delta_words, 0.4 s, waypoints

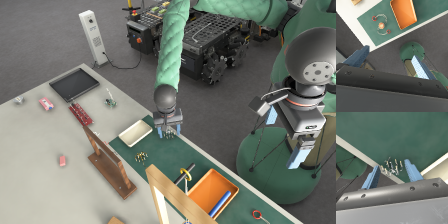R -53 768 632, 0 100 0, -99 0 -14, 63. L 215 425 316, 0 100 0, -7 0 100, 110. Camera 788, -5 71 70, 100 8 0

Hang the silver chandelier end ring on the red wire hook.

R left 1 up 1 close 6 L right 0 tipaway 0
